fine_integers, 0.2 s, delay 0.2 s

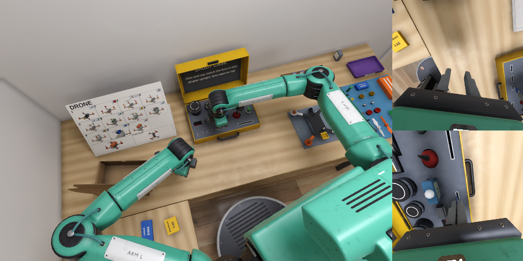R 586 -27 100, 0 0 -100, -97 26 0, 1. L 463 198 152, 0 0 -100, 70 -71 0, 32. Base. Camera 189 226 1097, 39 -14 -91, -49 -87 -8
58564,-2714,9951,19075,-24895,24,106,46276,19760,15189,29028,11964,-47,3165,0,0,0

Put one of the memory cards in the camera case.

58570,-2734,9273,19083,-24957,-13,0,46250,19719,15206,29042,11970,-31,3165,4,-1,0
